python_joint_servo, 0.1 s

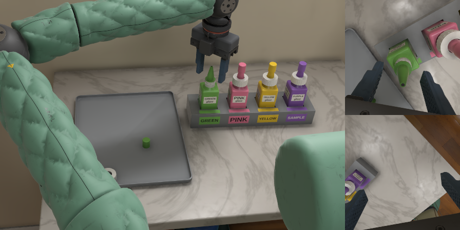R joints 118 46 -96 98 -69 101 -107, 760 -236 281, 0 0 -100, -34 -94 0, 110. L joints 110 46 -98 107 105 -92 31, 736 185 149, 0 0 -100, -51 -86 0, 56. Torso joints 504. Camera -261 214 829, 77 5 -64, 10 -99 4
right.servo_j([2.061, 0.802, -1.683, 1.714, -1.208, 1.757, -1.864])
right.gripper.move(0.110)
left.servo_j([1.918, 0.797, -1.707, 1.875, 1.824, -1.606, 0.533])
left.gripper.move(0.056)
torso.move(0.504)

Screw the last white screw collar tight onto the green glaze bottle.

right.servo_j([2.062, 0.802, -1.682, 1.714, -1.207, 1.758, -1.864])
left.servo_j([1.946, 0.825, -1.707, 1.903, 1.846, -1.622, 0.568])
